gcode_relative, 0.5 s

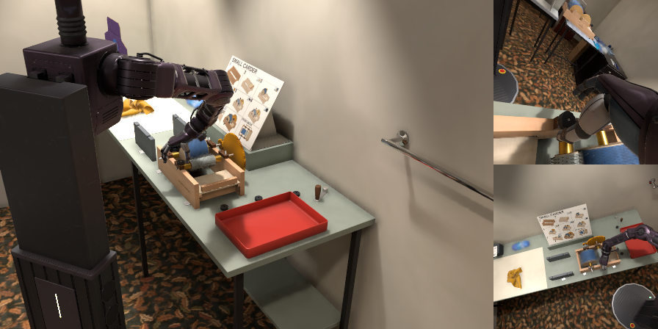R 463 -27 135, -4 8 -100, -38 92 9, 66, tips 12 0 104, 20 79 105, 5 78 105, -8 33 55, -18 33 50. Base. Camera -933 -845 963, 82 32 -47, 37 -93 1

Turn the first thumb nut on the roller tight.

G91 G1 X0.8 Y-1.4 Z0.8 A-1.1 B-0.4 C0.8 S66.2
